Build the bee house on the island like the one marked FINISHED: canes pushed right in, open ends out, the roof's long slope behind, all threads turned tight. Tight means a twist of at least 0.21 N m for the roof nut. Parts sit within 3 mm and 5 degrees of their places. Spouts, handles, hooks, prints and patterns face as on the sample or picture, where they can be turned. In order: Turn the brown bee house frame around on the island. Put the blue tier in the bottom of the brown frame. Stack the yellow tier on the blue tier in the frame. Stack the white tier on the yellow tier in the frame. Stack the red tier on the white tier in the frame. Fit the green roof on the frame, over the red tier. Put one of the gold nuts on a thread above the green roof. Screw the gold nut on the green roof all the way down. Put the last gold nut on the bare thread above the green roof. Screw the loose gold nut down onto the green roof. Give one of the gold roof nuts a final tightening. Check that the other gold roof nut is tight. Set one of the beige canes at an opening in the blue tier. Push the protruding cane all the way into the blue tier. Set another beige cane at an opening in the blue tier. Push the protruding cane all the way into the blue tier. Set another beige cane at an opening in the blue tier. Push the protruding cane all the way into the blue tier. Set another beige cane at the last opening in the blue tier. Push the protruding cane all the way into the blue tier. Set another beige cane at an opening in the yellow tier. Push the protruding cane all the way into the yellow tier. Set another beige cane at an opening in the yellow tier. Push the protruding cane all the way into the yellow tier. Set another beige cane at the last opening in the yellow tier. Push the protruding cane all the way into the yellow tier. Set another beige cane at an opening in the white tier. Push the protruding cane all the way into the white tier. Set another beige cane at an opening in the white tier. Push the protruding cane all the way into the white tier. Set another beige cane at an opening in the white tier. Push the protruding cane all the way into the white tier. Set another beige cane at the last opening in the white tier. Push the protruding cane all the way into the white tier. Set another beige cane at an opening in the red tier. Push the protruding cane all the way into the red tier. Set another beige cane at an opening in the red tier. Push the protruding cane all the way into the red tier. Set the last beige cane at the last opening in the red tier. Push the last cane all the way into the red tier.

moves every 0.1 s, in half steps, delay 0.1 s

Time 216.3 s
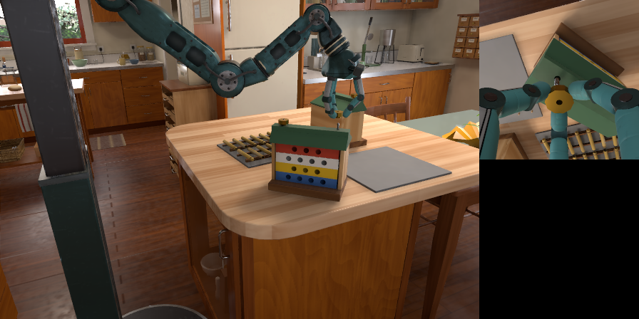C521 R570554474499600500405500532023t500481651i517510651m483510651e497530482

Rt499514493i481495491m521486487
Rt499514493i481495491m521486487
Rt499514493i481495491m521486487
Rt499514493i481495491m521486487
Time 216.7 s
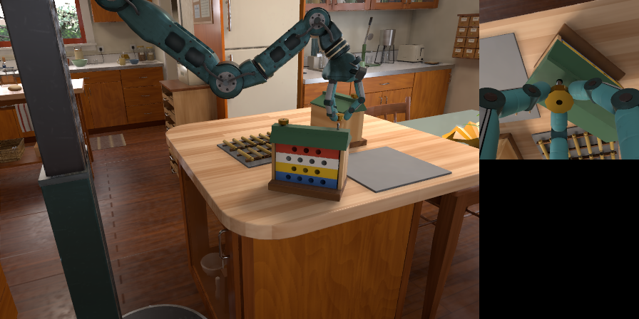C521 R570555474500600500405500531023t500481651i517510651m483510651e496531482

R500504500t499514493i481495491m521486487
R500510498t499514493i481495491m521486487
R500514498t499514493i481495491m521486487
R500516500t499514493i481495491m521486487
R500512500t499514493i481495491m521486487
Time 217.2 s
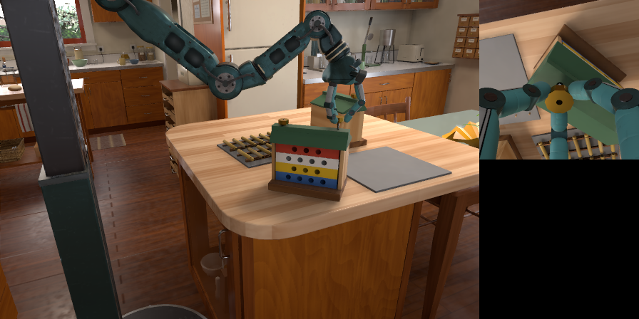C521 R570558474500600500405500531023t500481651i517510651m483510651e495532481

R500506500t499514493i481495491m521486487
Rt499514493i481495490m521486487
Rt499514493i481495490m521486487
Rt499514493i481495491m521486487
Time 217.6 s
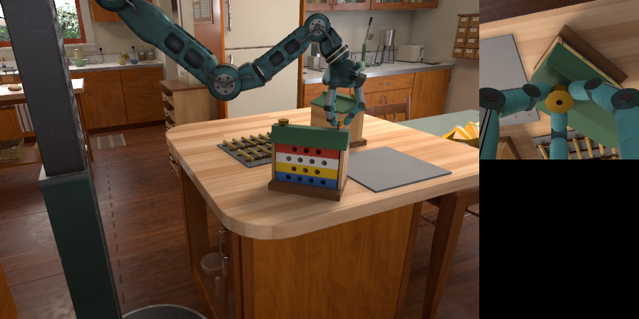C521 R570559474500600500405500531023t500481651i517510651m483510651e495532482

R500504500t499514493i481495491m521486487
R500510502t499515493i480494491m522485486
R500512502500504502500t499515493i480494491m522485486
R500510500500512500500t499515493i480494490m522486486
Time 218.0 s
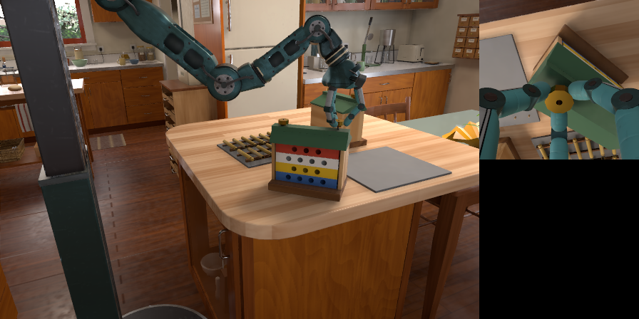C521 R570560474500600500405500531023t500481651i517510651m483510651e495532482

R500504500500534500500t499514493i480494490m520486488
R498502500500568500500t499514493i480495490m520487488
R500504500500592500500t499514493i481495491m519487488
R500502500500600502500t499514493i481495491m520487488
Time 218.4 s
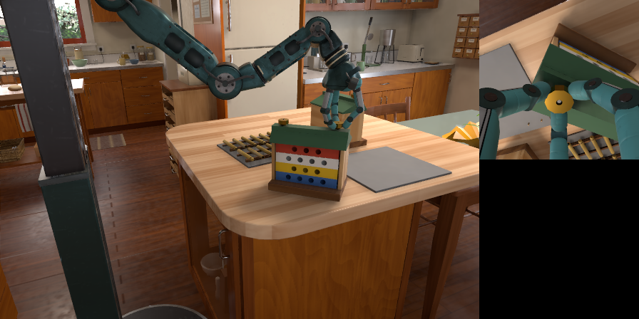C521 R570561474500600500422500563023t500481651i517510651m483510651e497530485

R500502502500600502500t499514493i481495491m520487488
R502502502500600500500t499514493i481495491m521486487
R502502502498600500500t499514493i481495490m522486486
R502502502498600500500t499514493i480495490m522486486
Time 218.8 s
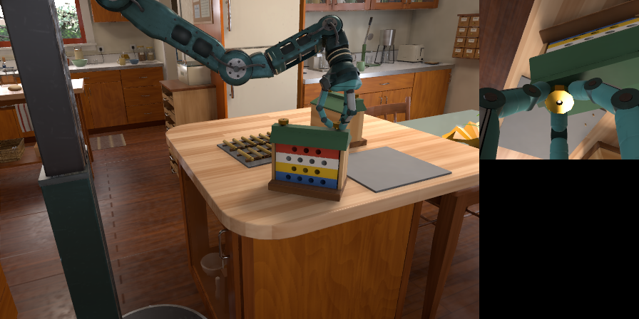C521 R570561474500600501486499599023t500481651i517510651m483510651e505518488

R502502500500578500500t499514493i480495491m521486487
R502502500500538502500t499515493i480495490m522486486
Rt499515493i480494490m522485486
Rt499515493i480494490m522486486
